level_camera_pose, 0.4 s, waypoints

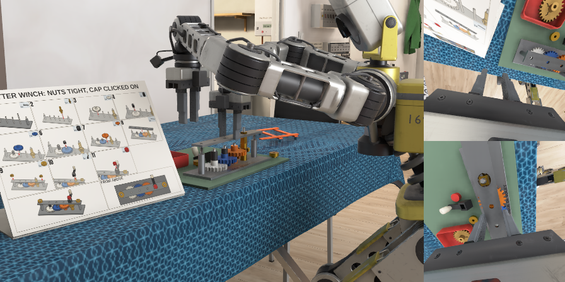R 49 264 1499, 0 100 0, 79 0 -61, 36. L -56 186 1290, 0 100 0, 59 0 81, 32. Base. Camera 367, 0 19 98, 100 0 0
R512566625500600500579500439036 L486547573500600500559500581032 B500500500

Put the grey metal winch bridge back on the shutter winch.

R512570625500600499579500439001 L486546573
